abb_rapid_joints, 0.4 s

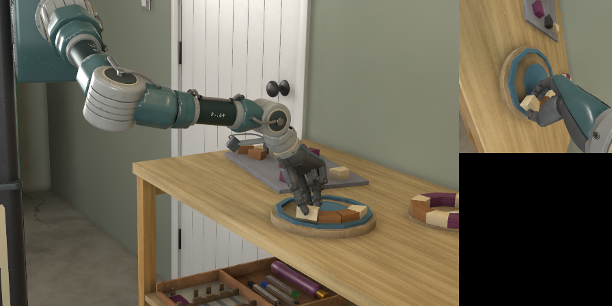R joints 13 72 -25 94 70 -45 -42, 518 -439 52, 19 -39 -90, 71 69 -15, 27, tips 15 26 124, 24 68 125, 6 68 125, -10 42 56, -22 42 51. Torso joints 798. Base. Camera -103 -1838 565, 29 92 -25, 95 -30 2
MoveAbsJ [13.4,71.7,-25.2,93.9,70.0,-45.0,-42.0], vmax, fine, tool0;
g_MoveTo 26.8;
Set_thumb [15.2,26.3,124.2];
Set_index [23.8,68.2,125.0];
Set_middle [5.8,67.9,125.0];
Set_ring [-10.4,42.1,55.9];
Set_little [-22.0,42.2,50.9];
Set_torso [797.6];
Set_base [0.0,0.0,0.0];

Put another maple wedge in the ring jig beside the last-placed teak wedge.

MoveAbsJ [11.5,71.3,-24.2,92.9,73.1,-41.0,-44.2], vmax, fine, tool0;
g_MoveTo 12.2;
Set_thumb [17.0,45.1,118.4];
Set_index [22.6,58.1,122.3];
Set_middle [5.5,57.7,121.3];
Set_ring [-10.6,42.3,55.8];
Set_little [-21.3,41.5,51.4];
Set_base [-0.1,-0.2,0.0];
